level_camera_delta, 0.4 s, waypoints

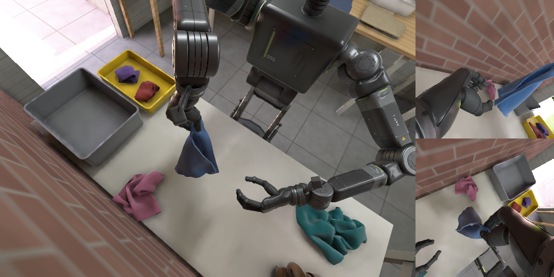R 5 461 245, 51 85 -11, -83 52 18, 0, tips 16 45 122, 16 58 126, 3 52 125, -12 49 122, -27 51 109. L 165 639 135, -77 28 58, 60 0 80, 37, tips 16 -23 124, 21 -74 125, 4 -75 125, -13 -75 122, -27 -77 109. Base. Camera 892, 6 90 42, 100 -7 0

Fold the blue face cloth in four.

R501499501t504527485i503479492m501493496r500500500l500500500 L455492498504507505493t500493499i500505500m500504500r500505500l499505500 B500500500
